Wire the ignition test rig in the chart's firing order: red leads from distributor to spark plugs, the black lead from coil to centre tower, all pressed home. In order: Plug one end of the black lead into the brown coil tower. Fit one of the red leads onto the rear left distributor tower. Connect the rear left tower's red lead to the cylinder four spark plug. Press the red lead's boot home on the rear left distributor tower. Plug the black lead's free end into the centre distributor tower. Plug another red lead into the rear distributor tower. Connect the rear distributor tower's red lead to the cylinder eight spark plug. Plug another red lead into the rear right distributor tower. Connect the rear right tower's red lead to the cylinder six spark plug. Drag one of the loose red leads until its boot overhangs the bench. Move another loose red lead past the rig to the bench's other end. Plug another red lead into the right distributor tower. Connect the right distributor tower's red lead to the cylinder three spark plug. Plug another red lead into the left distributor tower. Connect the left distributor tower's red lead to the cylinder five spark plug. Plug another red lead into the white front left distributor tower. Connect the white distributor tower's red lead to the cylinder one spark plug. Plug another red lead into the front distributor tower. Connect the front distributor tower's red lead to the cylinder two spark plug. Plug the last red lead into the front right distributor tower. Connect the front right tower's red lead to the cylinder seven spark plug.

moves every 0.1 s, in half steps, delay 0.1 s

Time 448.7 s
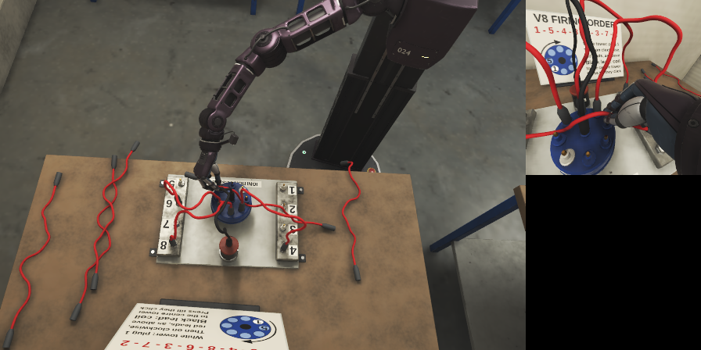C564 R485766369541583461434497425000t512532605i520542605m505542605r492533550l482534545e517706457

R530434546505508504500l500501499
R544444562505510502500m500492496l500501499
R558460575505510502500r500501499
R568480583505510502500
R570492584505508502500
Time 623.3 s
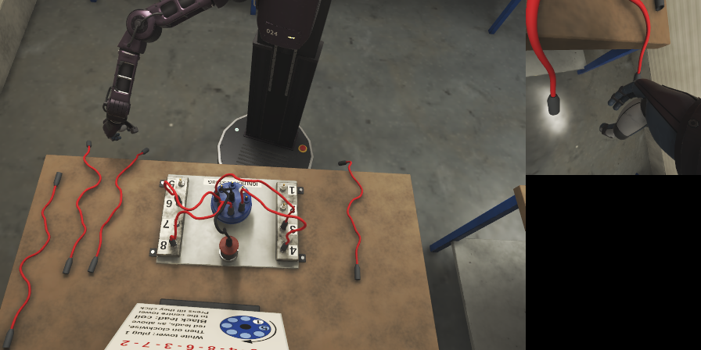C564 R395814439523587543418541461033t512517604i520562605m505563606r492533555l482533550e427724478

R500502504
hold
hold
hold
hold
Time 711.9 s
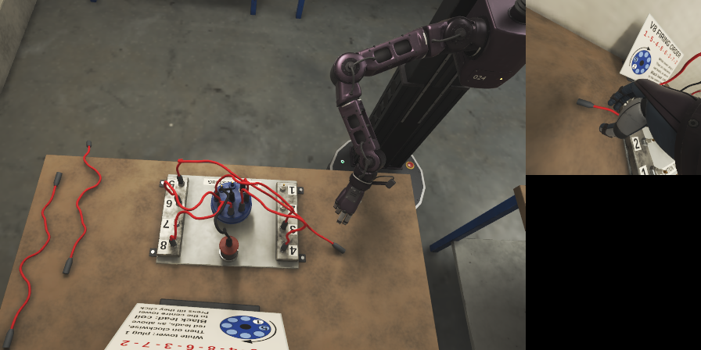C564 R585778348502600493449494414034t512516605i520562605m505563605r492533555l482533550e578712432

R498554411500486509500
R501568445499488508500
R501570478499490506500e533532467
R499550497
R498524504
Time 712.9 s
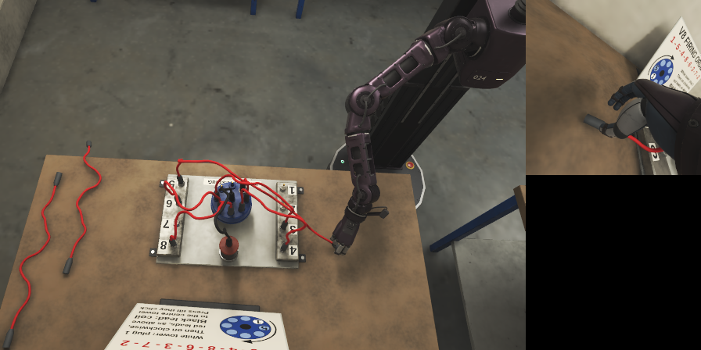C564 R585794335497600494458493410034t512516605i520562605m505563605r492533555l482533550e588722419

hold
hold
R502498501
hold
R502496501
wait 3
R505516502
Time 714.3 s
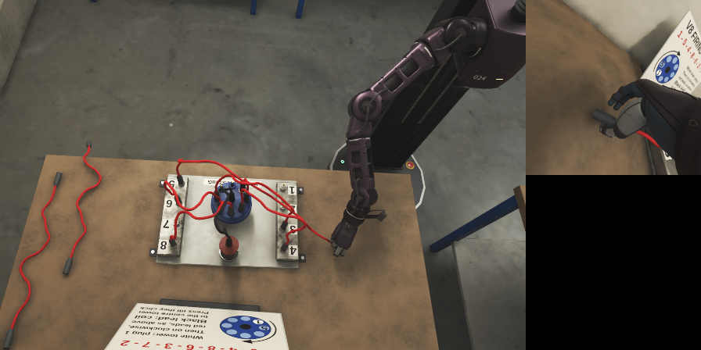C564 R586801335497600494458493410034t512516605i520562605m505563605r492533555l482533550e591725418

R501510503
hold
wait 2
Rt500505500i500495500m500496500
hold
Rt500505500i500495500m500496500
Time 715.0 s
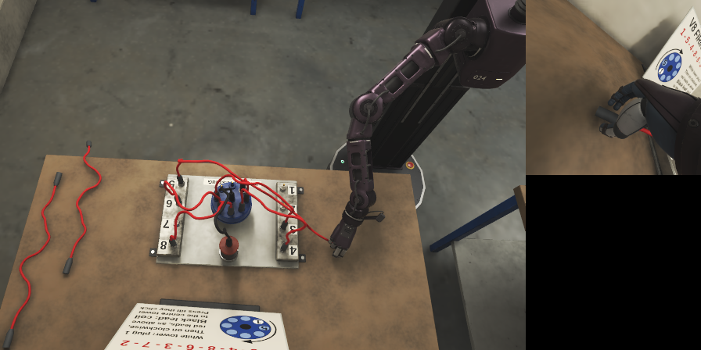C564 R586803335497600494458493410029t513519605i520560605m505561605r492533555l482533550e592727418

Rt500505500i500495500m500496500
Rt500504500i500495500m500496500
Rt500504500i500495500m500496500
Rt500505500i500495500m501496500
Rt500505500i500495500m501496500
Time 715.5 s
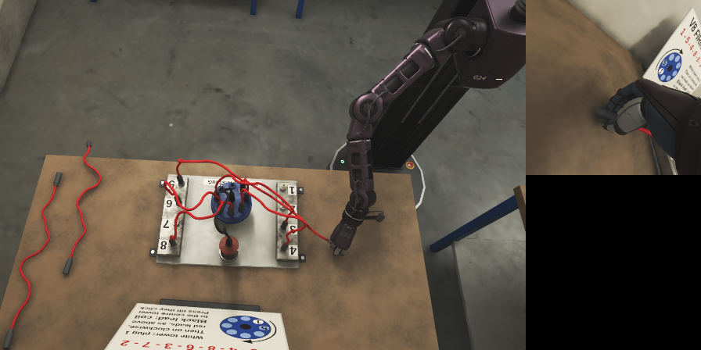C564 R586803335497600494458493410016t513525605i520553605m505554605r492533555l482533550e592727418

R502500501t500500499i500500499m500495500
Rt500504499i500497499m500499500
Rt501512496i499495498m499497498r500500499l500500499
Rt502519494i499491498m500495497r500500497l501500498
R497492512501498503500t502520493i498491497m499492496
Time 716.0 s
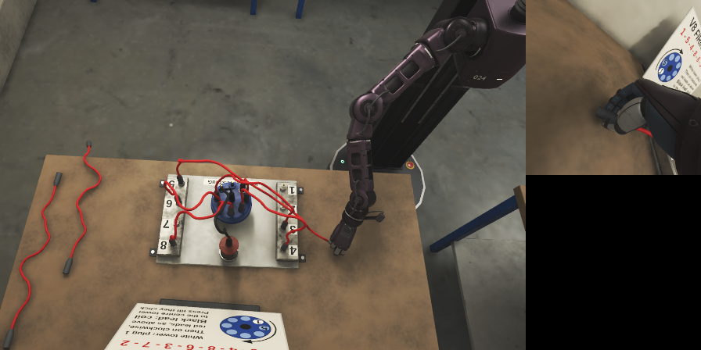C564 R585803335497600494458493410012t512527604i520551605m505553605r492533555l482533550e592727418

R489482530502496505500t502518494i498490497l501500498
R481476546503492512500t502517494r500500498l500500498
R477480555504486521500r500500498l500500498
R480486554506482527500r500500498l500500498
R482492553509480528500
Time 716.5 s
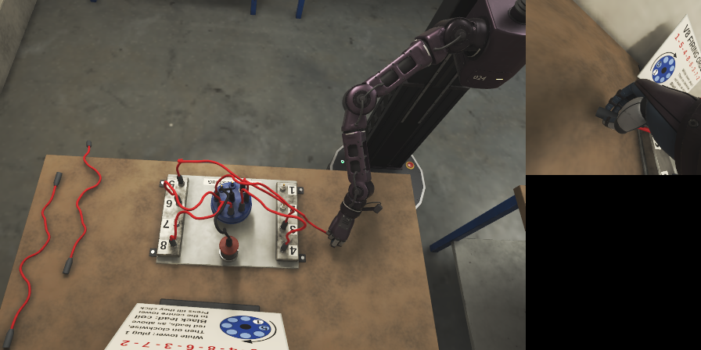C564 R581800344487599495465491407011t513528604i520551606m504552605r492533551l483533546e585723427

R484494550509480528500r500500498l500500498
R483498552509480528500
R483500552509482528500
R482504555511482529500r499501499l500501499
R479510556510484526500
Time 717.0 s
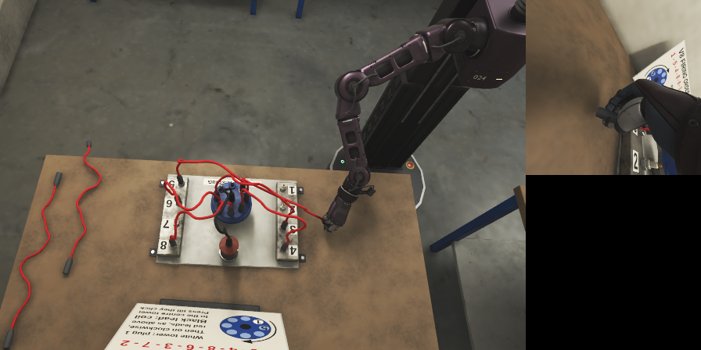C564 R576799357463593498483491402011t513528604i520551606m504553605r492533549l482533544e580720434

R479518556507490519500e488488521
R483516543504494511500t501517494r500501499l500501499e492494518
R492508523e496498509
hold
R503500499
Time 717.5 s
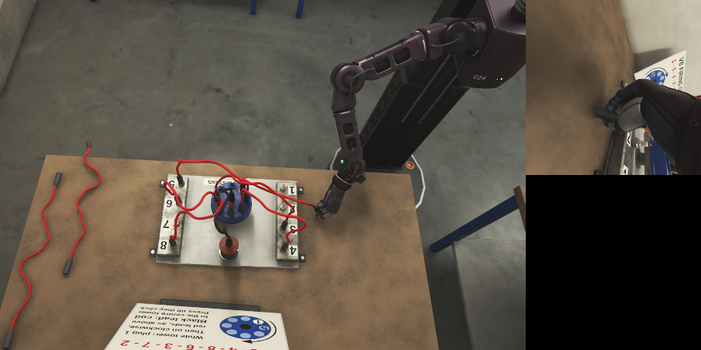C564 R571802367453588499491494401011t512528604i519550606m504553605r492535548l482534543e578719438

hold
Rt502513496i499493498m500493498r500501499
Rt500504499i500498499m500498499r500501500
Rt500499500i500501500m500501500r500499500
Rt500497500i500503500m500503500r500499500
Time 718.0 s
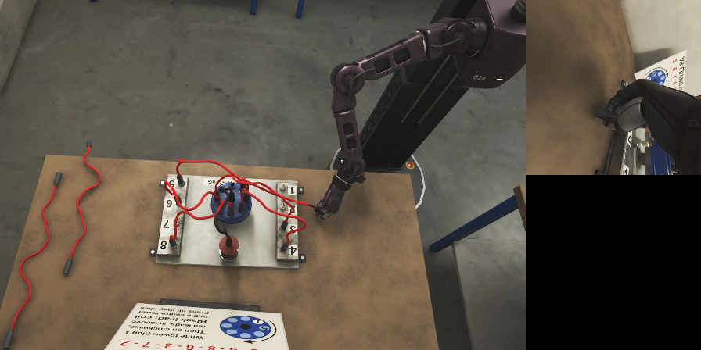C564 R571802367453588499491494401012t512527604i520551606m505553605r492535547l482535543e578719438

Rt500495500i500505500m500505500
Rt501489500i500511500m500511500r500500503l500500502
Rt501491500r500499503l500499502
Rm501503500r500499506l500498505
Rt500499500l500499503
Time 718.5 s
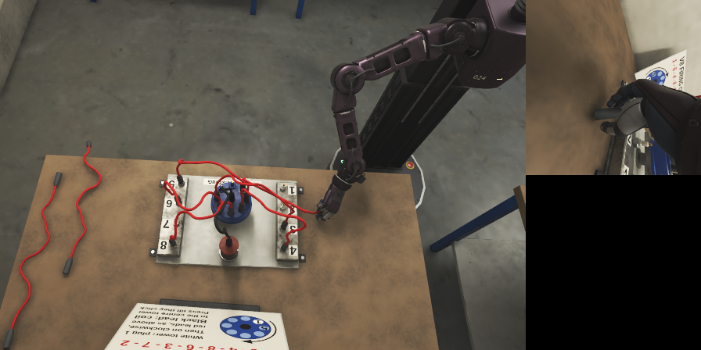C564 R571802367453588499491494401032t512518605i520561606m505564605r492534550l482534544e578719438

hold
R504494502r500500502l501500501
R515468500l501500501
R526442501l500500501
R530434502l500500502
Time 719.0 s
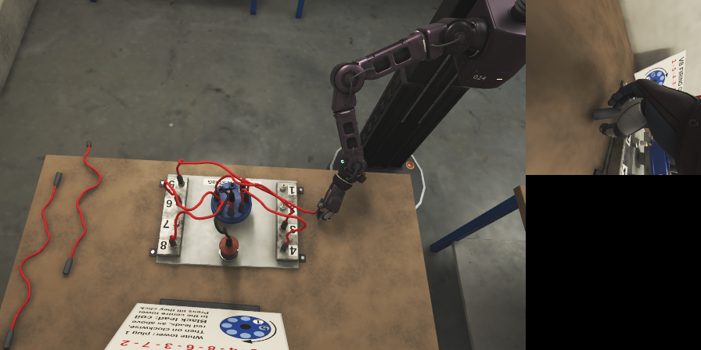C564 R572800367453588499491494401033t512517605i520563606m506562605r492533555l482533548e577717438

R528442502
R520462500
R511482500
R504496500
R500500500
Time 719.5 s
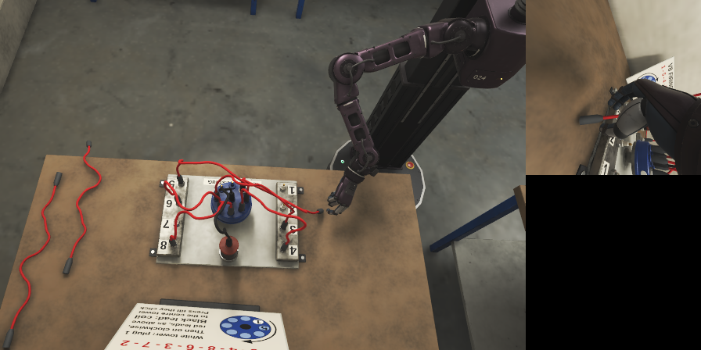C564 R577788367453588499491494401033t512517605i520563606m506562605r492533555l482533550e575712441

hold
R500500500
hold
hold
hold
R502496510500512489500
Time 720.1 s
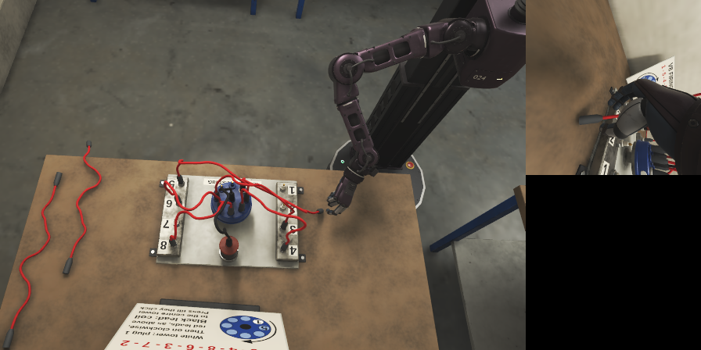C564 R577788367453588499491494401033t512517605i520563606m506562605r492533555l482533550e575712441

R503494519499522478500
R503494523500528471500
R501494522502530472500
R502494521502532472500
R500494520501532474500
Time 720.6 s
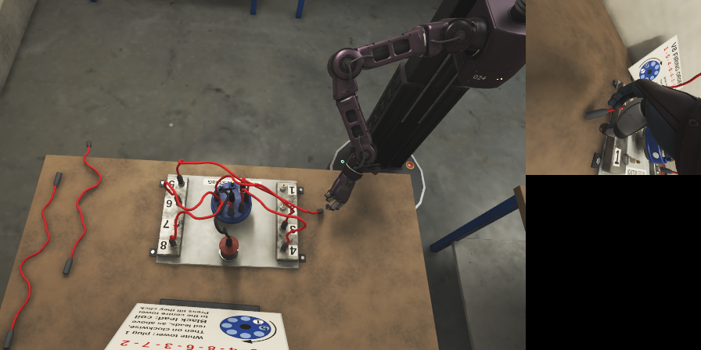C564 R578788371469595506473498404033t512517605i520563606m506562605r492533555l482533550e574710443

R500496520503532475500
R498498519503534475500
R493500516502534477500
R490502513504534477500
R485502509504534477500
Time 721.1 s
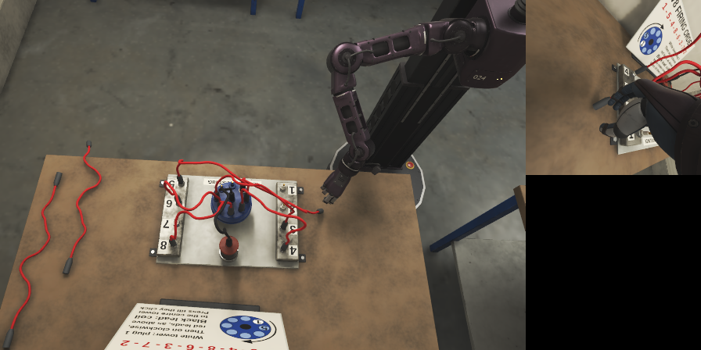C564 R577788376494599513448508415033t512517605i520563606m506562605r492533555l482533550e573707445

R483504503503536479500
R479504502504536482500
R480506500506536483500
R481506503506538483500
R481506503506538483500
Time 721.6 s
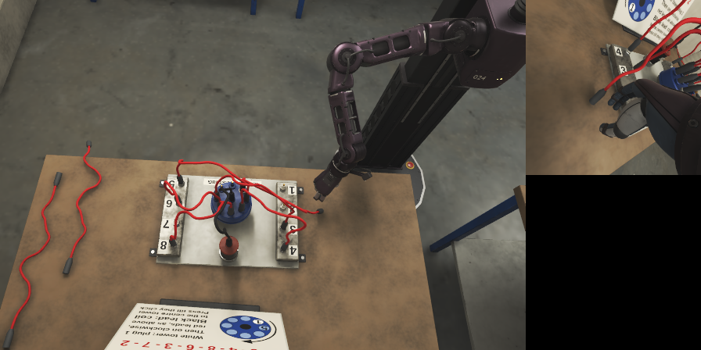C564 R573789377516598515427522435033t512517605i520563606m506562605r492533555l482533550e573707444

R481504503505538485500
R481506503506538487500
R481506503506538487500
R481508503508538488500e506504483
R483510499508538488500
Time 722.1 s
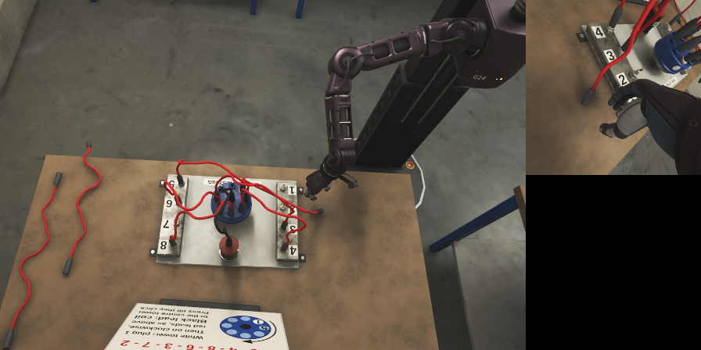C564 R569791377533594512414535463033t512517605i520563606m506562605r492533555l482533550e574709442

R486512496509538491500
R494516493509540491500
R500516489510538493500
R503512493506526496500
R503506497503514499500
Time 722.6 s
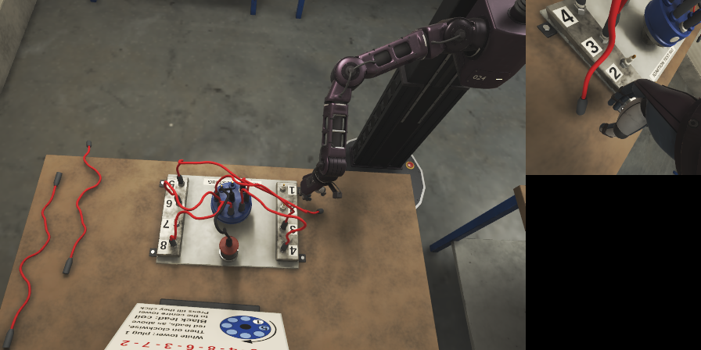C564 R566794376545589505411545496033t512517605i520563606m506562605r492533555l482533550e577713435

R502502501
R502502501
hold
hold
hold
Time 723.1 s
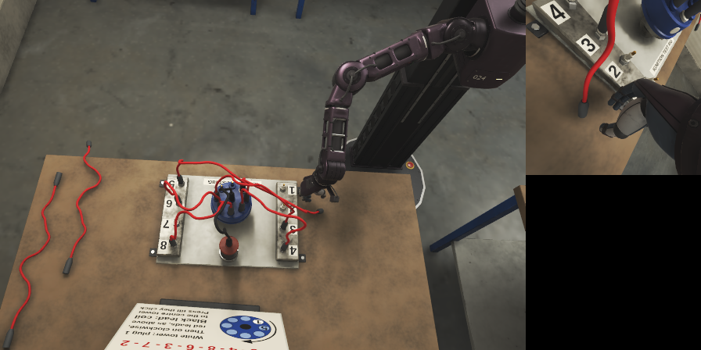C564 R566795375545589504411545502033t512517605i520563606m506562605r492533555l482533550e578714434

R513514477
R521528454498500499500
R524532447
R516522459497500501500
R511512476
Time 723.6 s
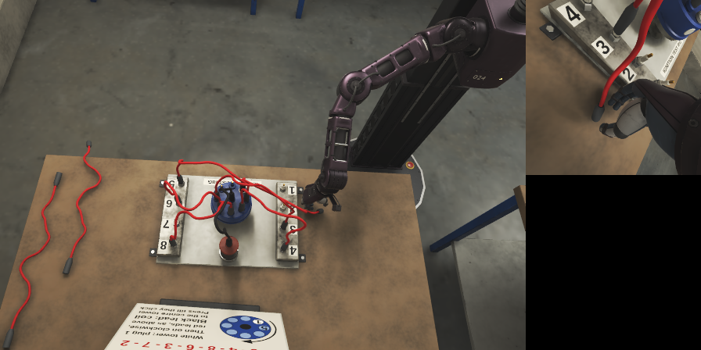C564 R569800367546589503411546502033t512517605i520563606m506562605r492533555l482533550e584720425

R504504491
R503502499
R501500503
hold
R501500503
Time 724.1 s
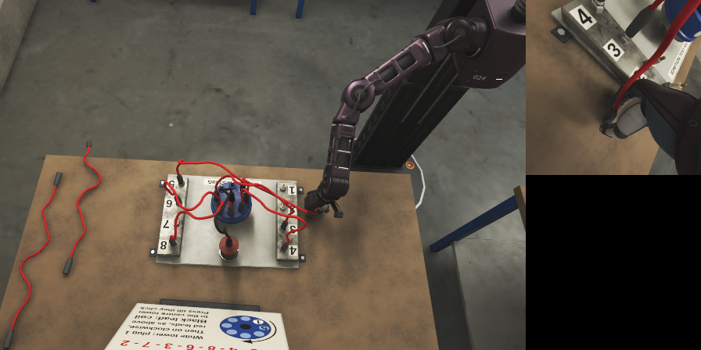C564 R570802365546589502411546502033t512517605i520563606m506562605r492533555l482533550e585721424

hold
hold
hold
Rt502514500i498492500m498490500
Rt502516500i499492501m497492502
Ri499492501m498492501
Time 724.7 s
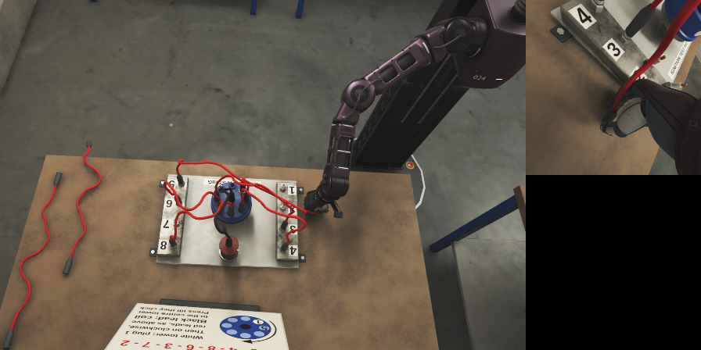C564 R570802365546589502411546502018t514526605i518557606m504556606r492533555l482533550e585721424

Rt500507499i500492500m500490499
Rt500507499i499490499m500489498
Rt500511497i499490498m500488497
Rt499516495i499489497m501487496
Rt499521492i499488496m502487494
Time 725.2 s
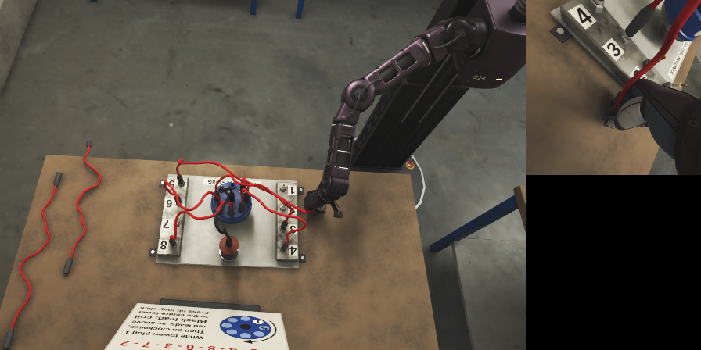C564 R570802365546589502411546502010t514527606i518550607m502550607r492533555l482533550e585721424

Rt499524490
Rt498527489m501487494
hold
hold
hold
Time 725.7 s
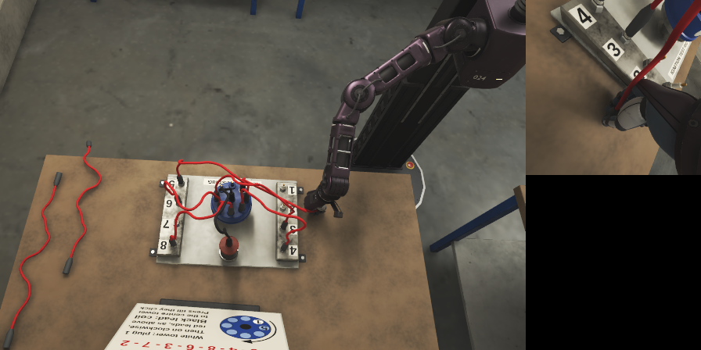C564 R570802365546589502411546502009t512529605i518549606m503552608r492533555l482533550e585721424

hold
Rt499502499i499495498m500492497
Rt501500500i500500501m500499500
Rt501498500i500502500m500502500
Rt501498500i500505500m500505500
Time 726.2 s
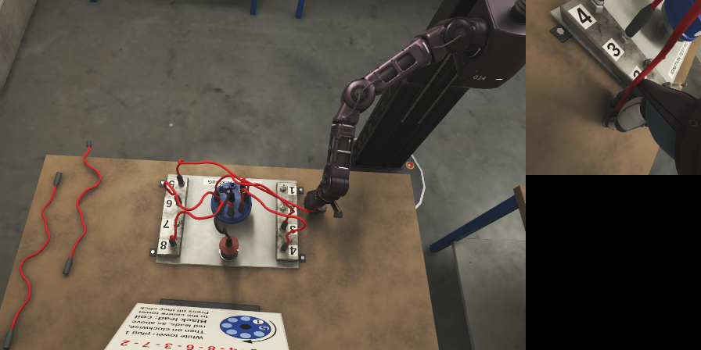C564 R570802365546589502411546502012t511526606i518549607m503552609r492533555l482533550e585721424

Rt500493499i500510498m500509498
Rt501489498i501515497m501509497
Rt501492499i502512498m502505498
Rt501497500i502504499
Rt500501500m501499499
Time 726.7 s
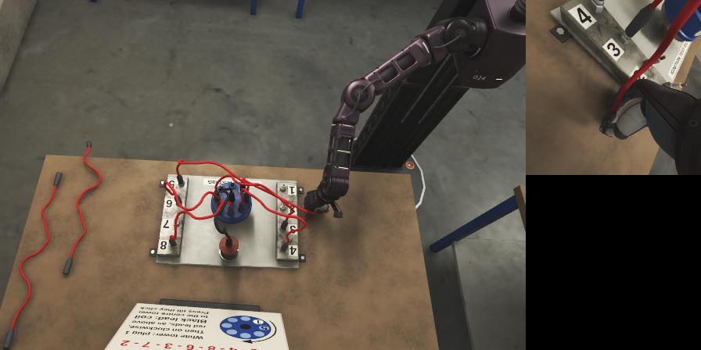C564 R570802365546589502411546502033t513516605i520562605m505562606r492533555l482533550e585721424

hold
Ri500499500
hold
hold
R503498503500502496500
R505498504499502493500
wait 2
